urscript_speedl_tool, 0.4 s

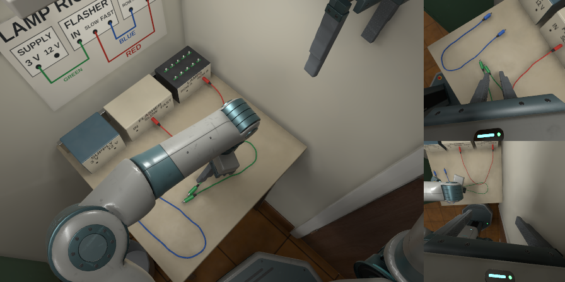R 227 374 361, 0 100 0, 83 0 56, 128. L -29 743 274, -33 94 -8, -36 -5 93, 30. Base. Camera 813, 1 90 44, 100 -1 0

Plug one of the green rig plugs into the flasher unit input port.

speedl(in_tool([0.000, 0.000, 0.000, 0.00, 0.00, 0.00]), a=5) # right
rq_move(0) # right
speedl(in_tool([0.005, -0.016, 0.004, 0.05, 0.00, -0.06]), a=5) # left
rq_move(196) # left
set_base([0.000, 0.000, 0.000])
